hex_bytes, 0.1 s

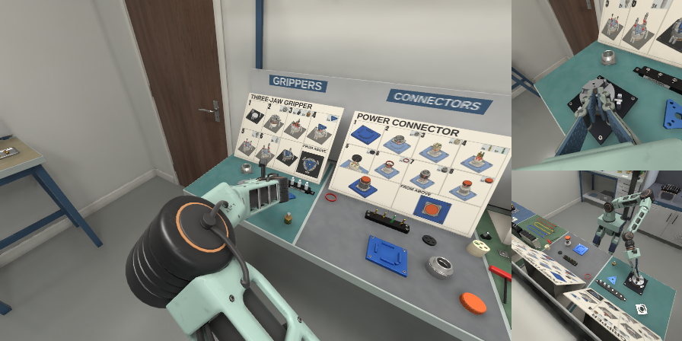R -28 523 619, -31 57 76, 92 -2 39, 6. Base. Camera 606, 0 59 81, 100 0 0

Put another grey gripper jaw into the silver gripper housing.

7E47FD7D7800800800FFF800800800
